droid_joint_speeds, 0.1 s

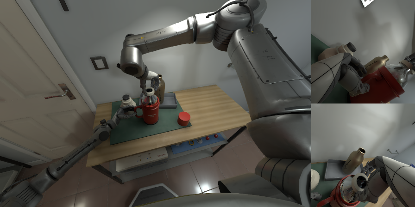R joints 106 39 -93 95 -101 95 -56, 600 -70 1126, 0 0 -100, 67 -74 -1, 52, tips 13 17 134, 25 85 135, 7 85 135, -11 79 131. L joints 20 39 -45 107 78 -2 53, 601 37 965, 1 -100 0, -100 -1 0, 30, tips 15 -28 134, 25 -73 135, 7 -74 135, -11 -74 131. Torso joints 798. Base. Head -11 46. Camera 135 -15 1498, 68 -14 -72, -19 -98 0

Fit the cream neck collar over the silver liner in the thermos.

[-0.01, 0.06, 0.02, 0.07, -0.04, -0.08, -0.03, 0.50, 0.000, -0.023, 0.001, 0.001, 0.010, -0.010, 0.000, 0.020, 0.000, 0.000, 0.011, 0.000, -0.01, -0.01, 0.01, 0.00, -0.01, -0.01, 0.00, 0.71, 0.000, 0.000, 0.000, 0.000, 0.000, 0.000, 0.000, 0.000, 0.000, 0.000, 0.000, 0.000, -0.001, 0.000, 0.000, 0.00, 0.00, 0.00]
